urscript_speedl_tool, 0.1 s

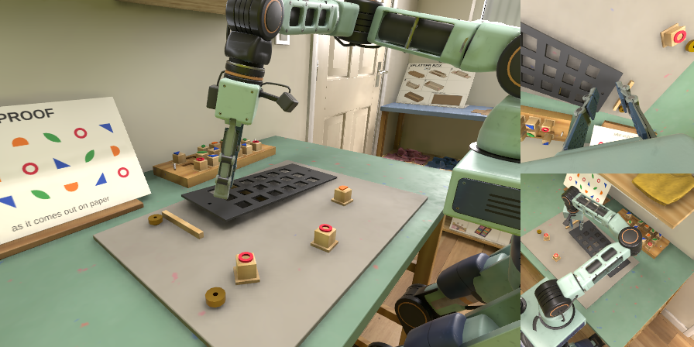R -66 211 515, -21 98 2, -7 1 -100, 41. Base. Camera 301, 0 36 93, 100 0 0

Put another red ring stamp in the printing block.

speedl(in_tool([0.067, 0.226, -0.013, -0.09, -0.05, -0.37]), a=5)
rq_move(179)
set_base([0.000, 0.000, 0.00])
